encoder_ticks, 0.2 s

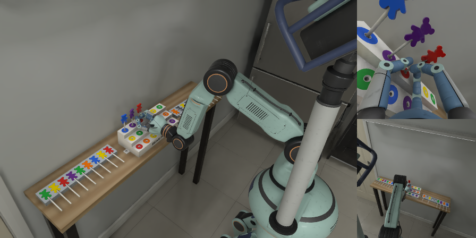R joints -18 51 113 15 -80 60, 642 149 113, 100 5 -1, 5 -90 43, 12, tips 0 -16 146, -6 -4 133, -15 10 146. Torso joints 291. Base. Camera -58 828 908, 44 -63 -64, -77 -63 9
1845,2625,3328,2223,1138,2726,12,0,-16,146,-6,-4,133,-15,10,146,291,0,0,2048

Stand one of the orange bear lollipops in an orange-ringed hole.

1841,2596,3357,2230,1173,2728,11,0,-16,146,-6,-4,134,-15,10,146,291,0,0,2048
